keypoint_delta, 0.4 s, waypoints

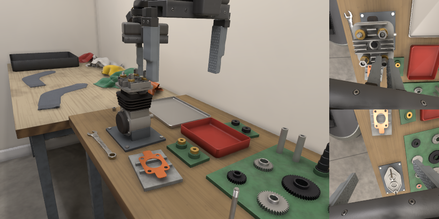R 36 73 357, 0 100 0, 84 0 55, 110. L -49 135 617, 0 100 0, 96 1 30, 12. Base. Camera 339, 1 37 93, 100 -3 0

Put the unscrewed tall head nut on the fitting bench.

R500500499500500501500500501 L501497499477500510524501492 B500500500
